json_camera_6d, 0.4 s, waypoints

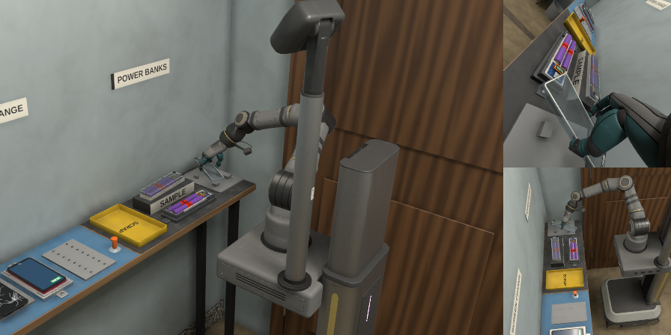R -150 1 2044, -21 71 67, -90 12 -41, 27, tips 12 13 104, 12 68 105, 5 37 56. Base. Camera 953, 5 -90 -43
{"arm": {"position": [-0.150, 0.001, 2.044], "rotation": [0.373, 0.694, -0.616, -0.904, 0.122, -0.410], "gripper": 0.027, "thumb": [0.012, 0.013, 0.104], "index": [0.012, 0.068, 0.105], "middle": [0.005, 0.037, 0.056]}, "base": [0.000, 0.000, 0.000]}

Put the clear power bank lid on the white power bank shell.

{"arm": {"position": [-0.179, 0.038, 1.962], "rotation": [-0.157, 0.687, -0.710, -0.986, -0.152, 0.071], "gripper": 0.013, "thumb": [0.013, 0.030, 0.101], "index": [0.014, 0.051, 0.102], "middle": [0.005, 0.037, 0.054]}, "base": [0.000, 0.000, 0.000]}
